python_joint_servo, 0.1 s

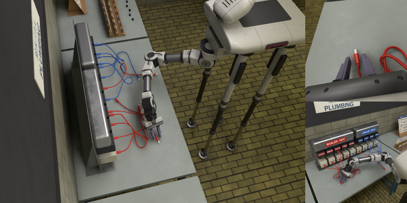R joints 31 75 -92 107 -86 58 -33, 647 330 25, -13 62 -77, 97 23 2, 30. Torso joints 663. Base. Camera 936 1148 1640, -17 -55 -82, -97 25 3
arm.servo_j([0.544, 1.305, -1.600, 1.872, -1.503, 1.009, -0.573])
arm.gripper.move(0.030)
torso.move(0.663)
base.move(0.000, 0.000, 0.000)

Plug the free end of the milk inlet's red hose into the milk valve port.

arm.servo_j([0.546, 1.293, -1.616, 1.868, -1.518, 0.996, -0.576])
